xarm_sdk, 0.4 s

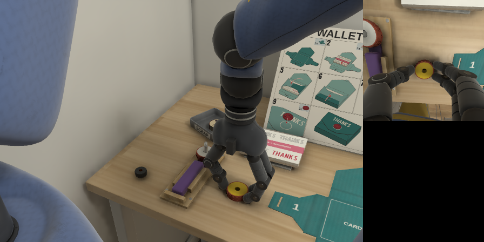R 513 75 23, -1 0 -100, 20 -98 0, 41, tips 0 -32 176, 15 31 178, -15 31 178. Camera 33 -228 553, 61 58 -53, 66 -75 -6
arm.set_servo_cartesian([512.9, 74.9, 22.9, -179.8, 0.3, 11.6])
arm.set_gripper_position(230)
arm.move_thumb(0.0, -32.3, 176.0)
arm.move_index(15.2, 31.4, 177.9)
arm.move_middle(-15.2, 31.4, 177.7)

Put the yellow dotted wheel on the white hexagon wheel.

arm.set_servo_cartesian([513.9, 75.5, 44.1, -179.8, 0.3, 11.6])
arm.set_gripper_position(145)
arm.move_thumb(0.0, -19.6, 172.9)
arm.move_index(15.2, 20.6, 175.6)
arm.move_middle(-15.2, 20.6, 175.4)
